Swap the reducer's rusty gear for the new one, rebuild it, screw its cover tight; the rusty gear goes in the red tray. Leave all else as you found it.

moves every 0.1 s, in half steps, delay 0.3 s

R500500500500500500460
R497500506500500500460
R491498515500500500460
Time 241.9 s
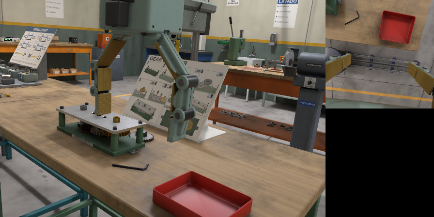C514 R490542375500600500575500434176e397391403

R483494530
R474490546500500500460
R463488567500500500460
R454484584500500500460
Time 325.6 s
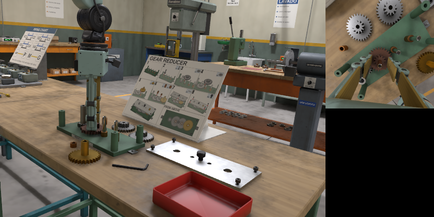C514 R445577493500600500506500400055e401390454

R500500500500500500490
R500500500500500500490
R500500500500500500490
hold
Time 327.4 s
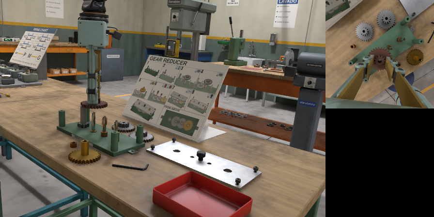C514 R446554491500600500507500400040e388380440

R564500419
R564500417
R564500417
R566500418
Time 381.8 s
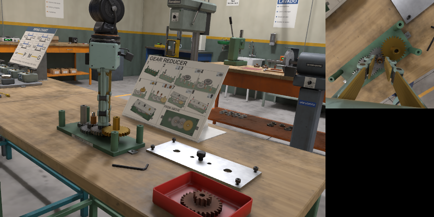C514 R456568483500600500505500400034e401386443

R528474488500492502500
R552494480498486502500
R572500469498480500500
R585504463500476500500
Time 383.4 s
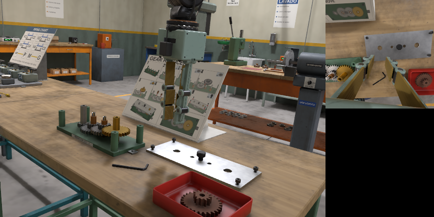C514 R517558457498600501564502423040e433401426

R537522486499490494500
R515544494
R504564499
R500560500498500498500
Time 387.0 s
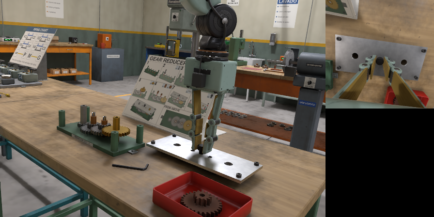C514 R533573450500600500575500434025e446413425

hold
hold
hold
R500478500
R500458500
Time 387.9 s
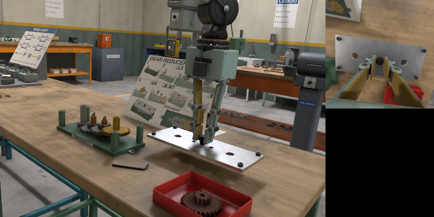C514 R533564450500600500575500434025e442409424

R482450509
R463476516
R439492528
R419492537
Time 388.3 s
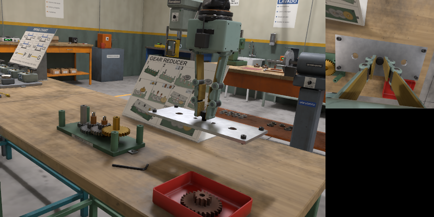C514 R532548451500600500575500434025e435402423

R408494542
R403496545
R401498544
R399498544
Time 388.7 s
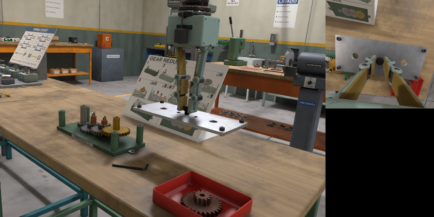C514 R515548458502600500575498434025e424394426

R401496544
R403496545
R401498544
R401498544
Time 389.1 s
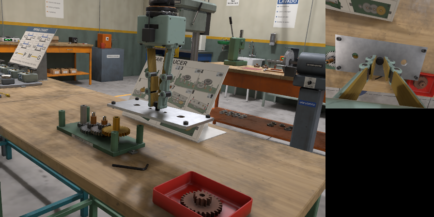C514 R494549468502600500575498434025e411388430

R401496544
R403496545
R406498543
R414498541
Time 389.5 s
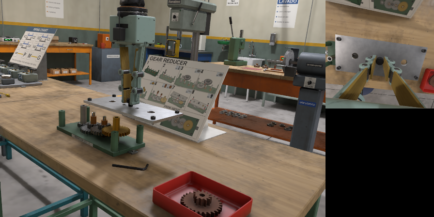C514 R472550478502600500575498434025e399382434

R430496531
R452498522
R474502512
R491506505
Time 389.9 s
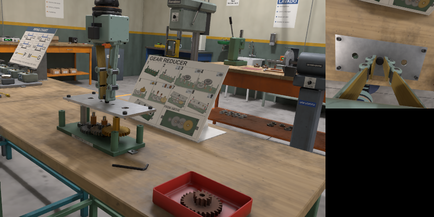C514 R454551486502600499575498434025e389379437

R500514502
R502520500
R502516500
R500508500
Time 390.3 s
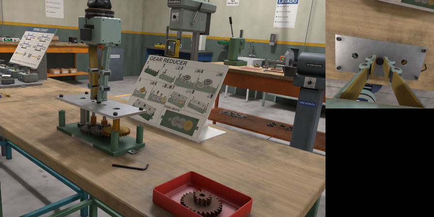C514 R450553488500600500575500434025e389380439

R500502500
R498498500
R498496500
R496498499
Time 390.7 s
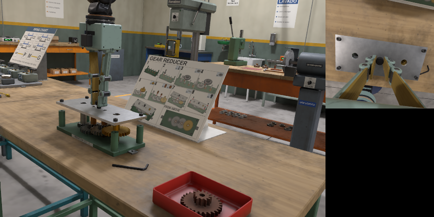C514 R450557488500600500575500434025e392381441

R498498498
R499498496
R503498496
hold
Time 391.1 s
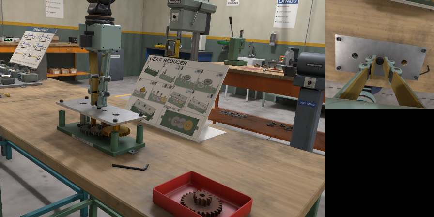C514 R450557488500600500575500434025e391381441

R504500501
R504500503
R503500505
R501502504
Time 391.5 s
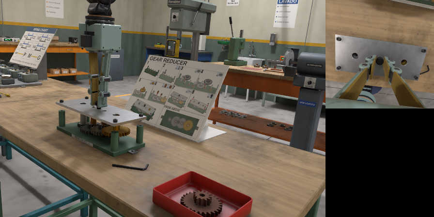C514 R450557488500600500575500434025e392381441

R498498502
R498494502
R498494500
hold
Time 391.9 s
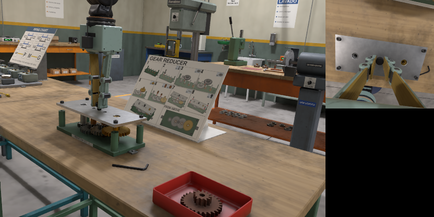C514 R450558488500600500575500434025e392382441

hold
hold
hold
R500500500
R500506500
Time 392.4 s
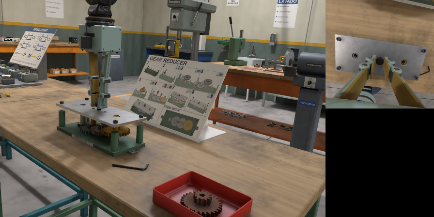C514 R450558488500600500575500434025e392382441

R500512500
R498514500
R500512500
R500506500
R500500500
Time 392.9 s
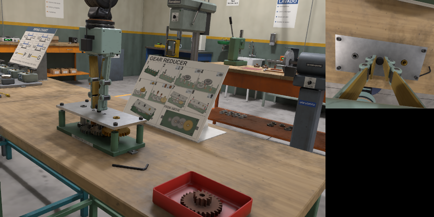C514 R450561488500600500575500434025e394383443

hold
hold
R500502500500500500514
hold
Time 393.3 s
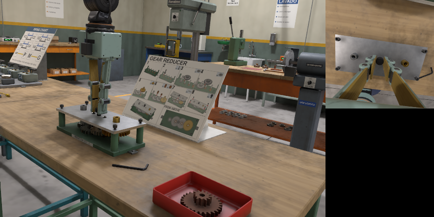C514 R450563488500600500575500434025e395384443

hold
hold
hold
hold
hold
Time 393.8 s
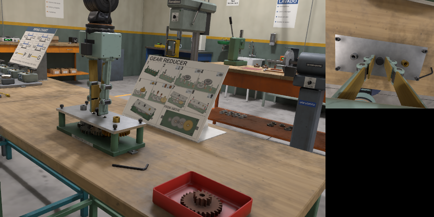C514 R450563488500600500575500434039e395384444

hold
R500482500
R498466500500500500478
R492462501
R485474508
R465488514
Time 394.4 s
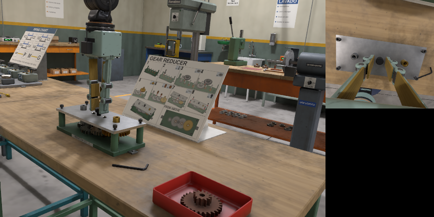C514 R450559488500600500575500434039e393382442

R443500523
R422506532
R407506537
R402504539
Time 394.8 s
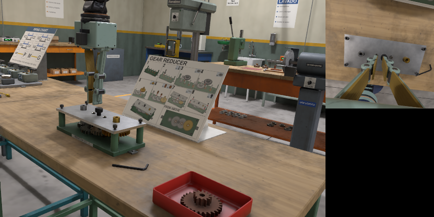C514 R443556491500600500575500434017e387380441

R407506537
R424504530
R444504521
R468506511
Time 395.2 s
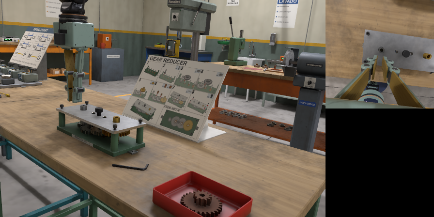C514 R422557499502600499575498434017e376378446

R487512506
R498524502
R500532500
R500528500
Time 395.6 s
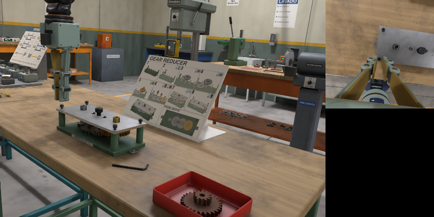C514 R414559502501600500575499434017e373378448

R500518500
R500508500
hold
hold
